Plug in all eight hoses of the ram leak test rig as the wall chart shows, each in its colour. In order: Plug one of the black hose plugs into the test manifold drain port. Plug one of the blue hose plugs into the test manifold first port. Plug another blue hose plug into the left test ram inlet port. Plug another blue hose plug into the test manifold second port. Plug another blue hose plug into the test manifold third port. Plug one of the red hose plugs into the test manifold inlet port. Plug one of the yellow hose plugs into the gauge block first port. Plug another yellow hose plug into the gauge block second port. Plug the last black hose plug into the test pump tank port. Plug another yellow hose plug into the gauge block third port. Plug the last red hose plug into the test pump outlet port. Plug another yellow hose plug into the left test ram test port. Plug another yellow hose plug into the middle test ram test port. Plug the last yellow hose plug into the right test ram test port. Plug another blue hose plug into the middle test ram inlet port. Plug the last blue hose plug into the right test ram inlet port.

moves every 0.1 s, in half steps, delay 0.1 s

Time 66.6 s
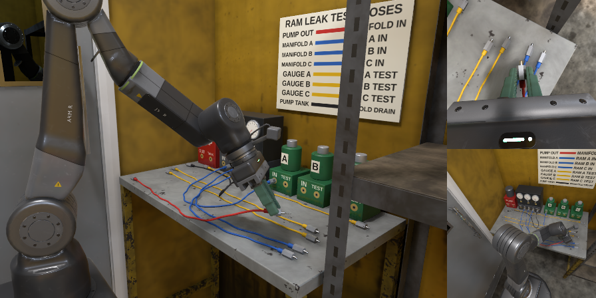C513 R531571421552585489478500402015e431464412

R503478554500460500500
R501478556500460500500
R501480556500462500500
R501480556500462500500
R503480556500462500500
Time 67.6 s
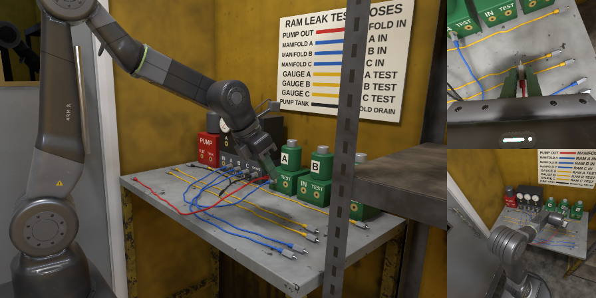C513 R532561451547585524545500411015e428464413

R461496591502462500500
R452498599502462500500
R450498601500464500500
R450498601500464500500
R450500599500466502500
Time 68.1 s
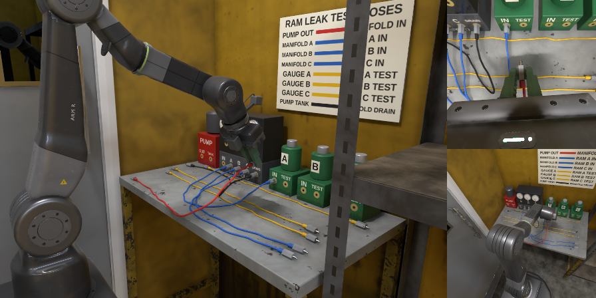C513 R521560478535585539575499434015e429464418

R447504597500470502500
R447512597502482500500
R447518595
R445524593502504500500
R445528591500510500500
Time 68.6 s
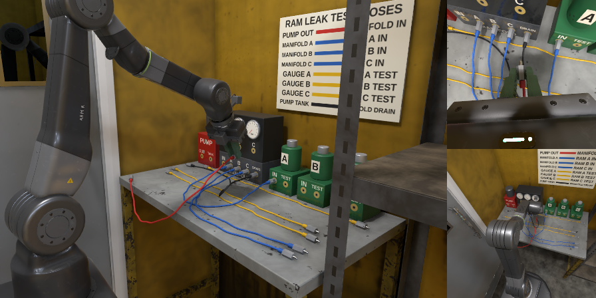C513 R507563505528585545585500447015e430467428

R442532590500512500500
R444532589502514500500
R448532589502514500500
R456532586502516500500
R469536578502520500500
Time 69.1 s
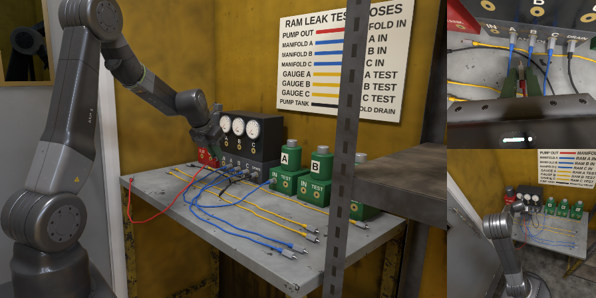C513 R495571527533585541579499438015e429470442

R484538568502522500500
R499536559502520500500
R508530545502518500500
R509520527500512500500
R508510513500506500500
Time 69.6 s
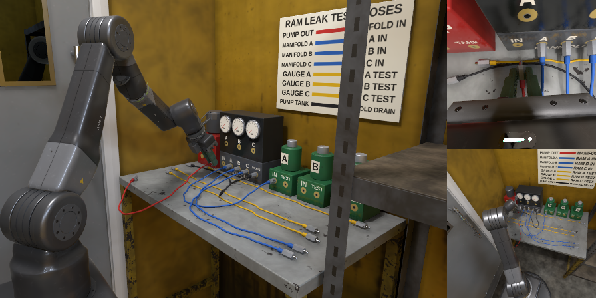C513 R492581545540585535566500425015e430479459

R505502505
hold
hold
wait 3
R501498496
hold
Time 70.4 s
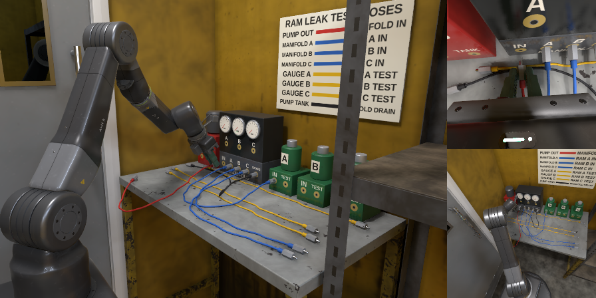C513 R493583547541585534564500423015e431481462

R500496496
hold
hold
R506500503500502502500
R515500510
